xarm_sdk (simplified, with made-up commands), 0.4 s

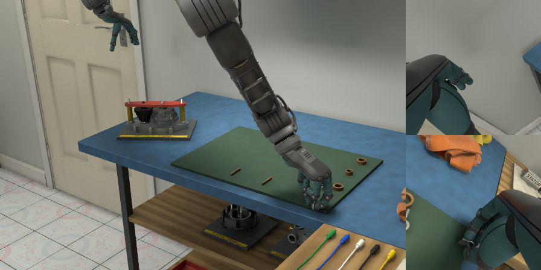R 204 -584 826, 0 -2 -100, 27 -96 2, 8, tips 15 37 123, 24 60 125, 6 60 125, -10 42 58. L 299 491 1012, 1 0 -100, -99 -17 -1, 96, tips 15 12 123, 21 -106 124, 4 -106 125, -13 -107 122. Base. Camera -648 -1366 1473, 53 76 -38, 81 -59 -5
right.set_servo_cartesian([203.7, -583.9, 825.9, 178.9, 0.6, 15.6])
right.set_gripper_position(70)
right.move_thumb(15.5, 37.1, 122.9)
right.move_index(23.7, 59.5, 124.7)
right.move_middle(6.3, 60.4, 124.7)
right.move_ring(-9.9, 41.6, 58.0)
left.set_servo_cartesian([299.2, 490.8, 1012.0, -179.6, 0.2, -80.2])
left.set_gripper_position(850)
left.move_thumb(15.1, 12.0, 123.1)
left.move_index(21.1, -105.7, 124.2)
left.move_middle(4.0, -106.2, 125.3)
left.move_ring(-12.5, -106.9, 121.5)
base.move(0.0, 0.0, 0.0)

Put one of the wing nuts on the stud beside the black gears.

right.set_servo_cartesian([203.0, -576.2, 854.9, 178.9, 0.6, 21.6])
right.set_gripper_position(0)
right.move_thumb(16.5, 47.1, 119.9)
right.move_index(22.5, 54.4, 123.4)
right.move_middle(6.3, 55.9, 123.0)
right.move_ring(-9.9, 42.2, 56.7)
base.move(-0.1, 0.1, 0.0)
